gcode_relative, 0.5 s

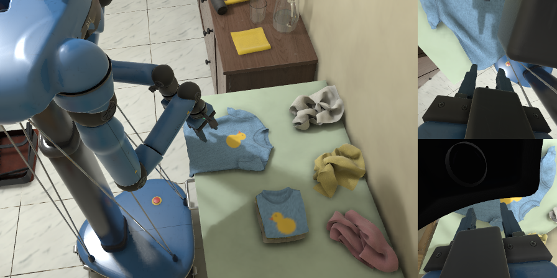R 355 43 910, 23 0 -97, 72 67 16, 50. L 277 140 905, 23 0 -97, -72 -67 -17, 40. Base. Camera 297 -898 2172, 4 58 -81, 99 -13 -5

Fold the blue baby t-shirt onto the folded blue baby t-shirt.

T1 G91 G1 X79.9 Y64.4 Z13.4 A-2.1 B6.3 C18.9 S50.2
T2 G91 G1 X11.1 Y14.4 Z11.0 A-2.3 B6.7 C18.8 S39.8
